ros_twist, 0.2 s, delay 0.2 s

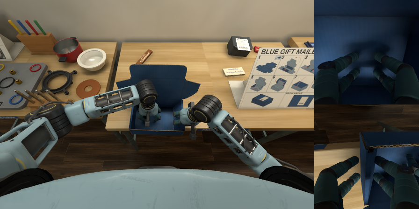R 356 -118 55, 23 17 -96, -1 98 18, 26, tips 19 -21 131, 19 21 132, -19 21 131, -19 -21 131. L 391 34 18, 1 0 -100, 4 100 0, 26, tips 19 21 131, 19 -21 131, -19 -21 131, -19 21 131. Base. Head 0 60. Camera 114 -1 632, 49 0 -87, -1 -100 0

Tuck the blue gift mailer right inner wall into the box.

right_twist: {linear: {x: -0.006, y: -0.004, z: -0.014}, angular: {x: -0.15, y: -0.14, z: -0.05}}
right_gripper: {position: 0.018}
right_thumb: {thumb_x: 0.000, thumb_y: 0.026, thumb_z: 0.001}
right_index: {index_x: 0.000, index_y: 0.014, index_z: 0.007}
right_middle: {middle_x: 0.000, middle_y: -0.022, middle_z: 0.001}
right_ring: {ring_x: 0.000, ring_y: 0.026, ring_z: 0.000}
left_twist: {linear: {x: 0.000, y: 0.000, z: 0.000}, angular: {x: 0.00, y: 0.00, z: 0.00}}
left_gripper: {position: 0.031}
left_thumb: {thumb_x: 0.000, thumb_y: 0.004, thumb_z: 0.005}
left_index: {index_x: 0.000, index_y: 0.000, index_z: 0.000}
left_middle: {middle_x: 0.000, middle_y: 0.000, middle_z: 0.000}
left_ring: {ring_x: 0.000, ring_y: 0.000, ring_z: 0.000}
cmd_vel: {linear: {x: 0.000, y: 0.000}, angular: {z: 0.00}}
head: {pan: 0.00, tilt: 0.00}
